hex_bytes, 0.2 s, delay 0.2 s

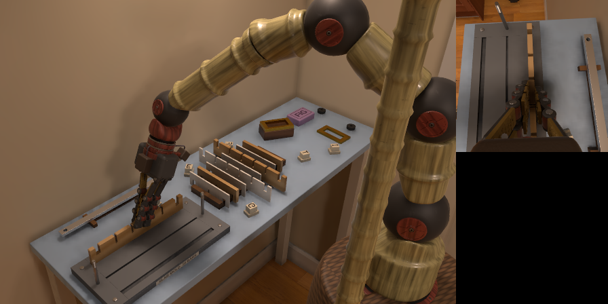R -193 767 845, -28 91 -30, -73 0 68, 9. Camera 834, 1 56 83, 100 -2 0

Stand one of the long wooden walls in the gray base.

8008058047F77FC7FCD0B
